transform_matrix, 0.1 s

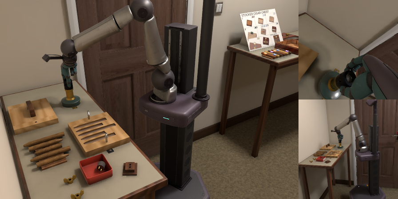R 320 -392 115, 0 0 -100, -47 -88 0, 34, tips 15 23 124, 24 71 125, 5 71 125, -10 43 56, -22 42 51. Base. Camera 1079 676 674, -71 -53 -47, -59 80 -1
matrix: 0.881 -0.473 0.004 0.320 -0.473 -0.881 0.002 -0.392 0.003 -0.004 -1.000 0.115; gripper: 0.034; thumb: 0.015 0.023 0.124; index: 0.024 0.071 0.125; middle: 0.005 0.071 0.125; ring: -0.010 0.043 0.056; little: -0.022 0.042 0.051
base: 0.000 0.000 0.000

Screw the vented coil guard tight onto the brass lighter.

matrix: 0.527 -0.850 0.004 0.321 -0.850 -0.527 0.000 -0.392 0.002 -0.003 -1.000 0.116; gripper: 0.019; thumb: 0.019 0.055 0.113; index: 0.022 0.054 0.120; middle: 0.005 0.055 0.119; ring: -0.011 0.042 0.056
